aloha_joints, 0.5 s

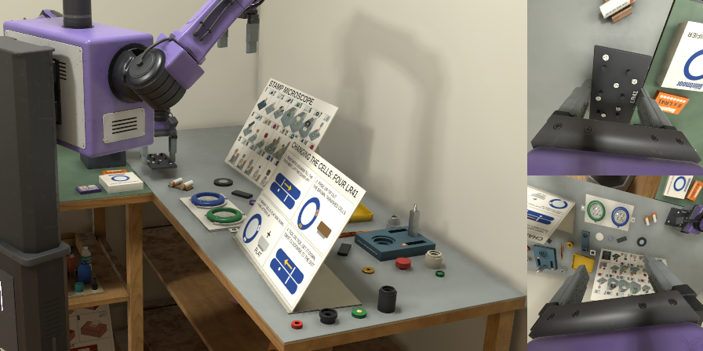R joints 138 17 63 82 102 107 -161, 487 -47 431, 0 0 -100, 0 100 0, 94. L joints 95 52 56 98 70 71 -88, 494 279 51, 0 0 -100, -92 38 0, 75. Torso joints 790. Base. Camera -912 -1469 742, 69 65 -31, 69 -72 4
[1.662, 0.912, 0.980, 1.703, 1.218, 1.238, -1.530, 0.80, 2.403, 0.291, 1.094, 1.437, 1.773, 1.876, -2.803, 1.00, 0.790, 0.000, 0.000, 0.000]

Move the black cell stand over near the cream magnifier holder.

[1.596, 0.878, 0.977, 1.650, 1.218, 1.175, -1.509, 0.68, 2.404, 0.292, 1.094, 1.439, 1.773, 1.875, -2.802, 1.00, 0.790, 0.000, 0.000, -0.001]
